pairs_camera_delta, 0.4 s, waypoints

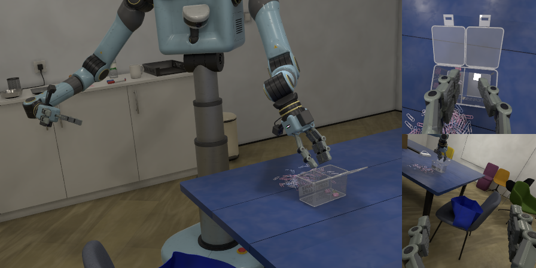R -473 -48 1586, 72 23 -65, -64 -12 -76, 104. L 317 75 1219, 45 88 -13, -82 35 -46, 30. Camera 548, -9 -96 -28

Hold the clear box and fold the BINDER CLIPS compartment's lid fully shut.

R: position x=+0 y=+0 z=+0 rotation rx=+0.0 ry=+0.0 rz=-0.1 | L: position x=-40 y=+9 z=-24 rotation rx=+2.0 ry=-1.5 rz=-7.4
